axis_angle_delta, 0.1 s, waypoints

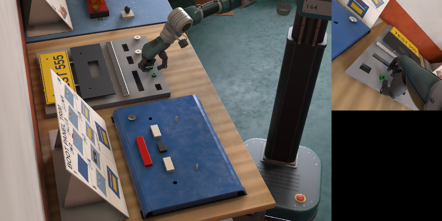R 153 -537 48, 0 0 -100, 51 -86 0, 15, tips 17 26 106, 17 69 107, 6 43 75, -10 40 66, -22 39 60. Base. Camera 1623 -112 1271, -71 -18 -68, -26 97 1

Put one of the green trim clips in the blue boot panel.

position: 0.0 0.1 -2.4; rotation: -0.26 -0.71 0.65 0.8; gripper: 1.4; thumb: 0.0 0.0 -0.1; index: 0.0 0.0 0.0; middle: 0.0 0.0 -0.1; ring: 0.0 0.0 0.0; little: 0.0 0.0 0.0
base: 0.0 0.0 0.0
